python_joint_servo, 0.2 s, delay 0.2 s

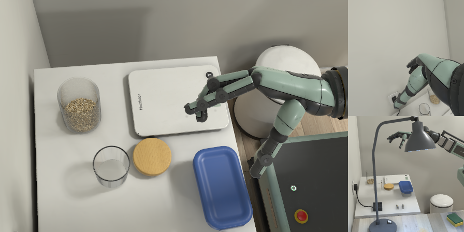R joints -7 119 47 34 -15 -43 67, 691 78 427, 72 44 -54, 66 -67 34, 92, tips 15 -12 123, 19 106 124, 4 85 123, -13 92 123. Torso joints 507. Camera 845 260 923, -17 -40 -90, -98 15 12
arm.servo_j([-0.130, 2.070, 0.047, 0.034, -0.270, -0.750, 1.163])
arm.gripper.move(0.092)
arm.move_thumb(0.015, -0.012, 0.123)
arm.move_index(0.019, 0.106, 0.124)
arm.move_middle(0.004, 0.085, 0.123)
arm.move_ring(-0.013, 0.092, 0.123)
torso.move(0.507)

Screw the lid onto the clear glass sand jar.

arm.gripper.move(0.072)
arm.move_index(0.016, 0.106, 0.124)
arm.move_middle(0.006, 0.044, 0.078)
arm.move_ring(-0.010, 0.039, 0.070)
